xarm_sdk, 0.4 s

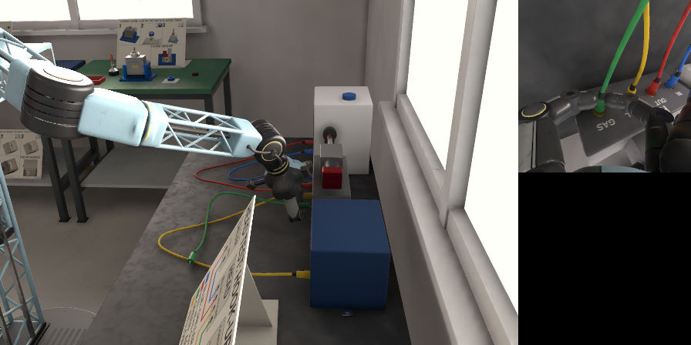R 890 32 53, 30 43 -85, -3 90 44, 7, tips 0 -21 156, 30 126 156, 0 9 158, -30 126 156. Camera 910 -1201 749, -10 90 -43, 100 9 -4
arm.set_servo_cartesian([889.8, 32.1, 53.1, 152.7, 16.7, 173.8])
arm.set_gripper_position(40)
arm.move_thumb(0.0, -21.4, 156.1)
arm.move_index(30.3, 125.8, 155.9)
arm.move_middle(0.0, 9.1, 158.1)
arm.move_ring(-30.3, 126.2, 155.5)

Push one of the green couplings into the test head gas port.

arm.set_servo_cartesian([900.7, 31.7, 54.6, 152.7, 16.8, 173.8])
arm.set_gripper_position(0)
arm.move_thumb(0.0, -4.4, 146.4)
arm.move_index(30.3, 126.0, 155.7)
arm.move_middle(0.0, -17.9, 137.9)
arm.move_ring(-30.3, 126.4, 155.4)
